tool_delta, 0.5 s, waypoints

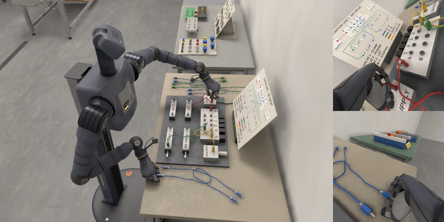R -92 1253 896, 47 88 4, 8 0 -100, 13, tips 18 27 107, 18 67 108, 6 43 74, -10 40 66, -22 40 59. L 255 1172 1446, 9 100 3, -74 5 67, 0, tips 18 -37 106, 19 -56 108, 6 -45 63, -10 -43 55, -22 -42 50. Base. Camera 1250, -3 66 75, 100 4 0

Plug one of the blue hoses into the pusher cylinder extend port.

R501500501500500500492t500505500i501492500m500500499l500500500 L501503520499500500500t501492496i501508496m500500500r500500500l501501501
